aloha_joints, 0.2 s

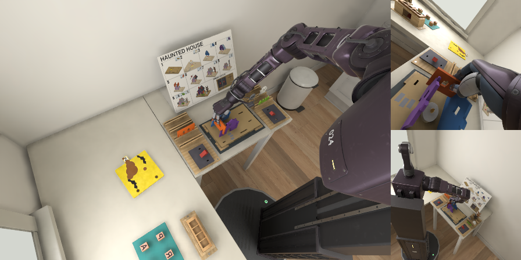R joints 32 59 -95 66 15 26 44, 357 -311 101, 5 15 -99, 73 67 14, 0, tips 13 36 103, 21 45 106, 5 43 104, -9 36 47, -19 36 43. Torso joints 926. Base. Camera 353 242 921, 10 -50 -86, -97 -25 3
[0.563, 1.033, -1.661, 1.152, 0.268, 0.448, 0.765, 0.00, 0.013, 0.036, 0.103, 0.021, 0.045, 0.106, 0.005, 0.043, 0.104, -0.009, 0.036, 0.047, -0.019, 0.036, 0.043, 0.926, 0.000, 0.000, 0.000]

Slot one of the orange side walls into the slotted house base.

[0.557, 1.015, -1.660, 1.119, 0.268, 0.460, 0.761, 0.01, 0.019, 0.068, 0.081, 0.013, 0.020, 0.092, 0.004, 0.028, 0.094, -0.009, 0.036, 0.046, -0.018, 0.036, 0.043, 0.926, 0.000, 0.000, 0.000]
